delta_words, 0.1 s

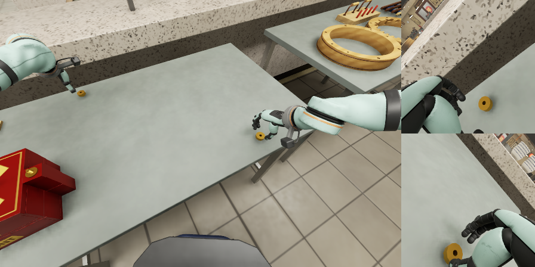R 198 435 297, 0 100 0, -50 0 87, 35, tips 13 16 104, 20 64 105, 5 64 105. L -486 401 480, 1 100 -1, 65 -1 -76, 33, tips 13 -8 92, 13 -71 93, 5 -36 62. Base. Camera 472, -1 83 56, 100 1 0

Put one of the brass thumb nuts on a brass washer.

R right 0 open 3t500498500i500499500m500501501 L left 16 down 25 away 28 ccw 7 tipleft 1t500500500i500500500m500500500 B500500500
